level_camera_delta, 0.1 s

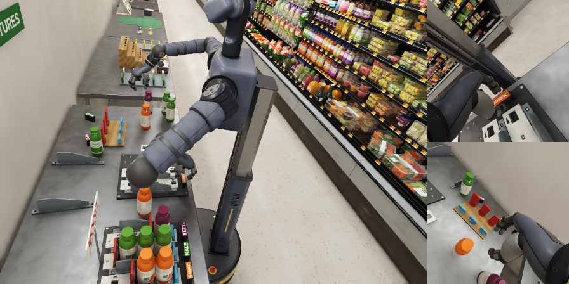R -299 676 1342, 0 100 1, -90 1 -43, 42, tips 15 18 124, 24 75 126, 6 75 125, -10 40 66, -22 39 60. L 1 862 881, -1 100 2, -99 0 -14, 31, tips 14 -24 124, 19 -70 125, 6 -69 125, -10 -42 60, -22 -39 54. Base. Camera 921, 9 59 80, 99 -16 0

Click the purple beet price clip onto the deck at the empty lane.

R463513460500498501499t500500500i500500500m500500500r500500501l500500500 L497489497500483500501t501501500i502500500m500500500r500500504l500499503 B500500500
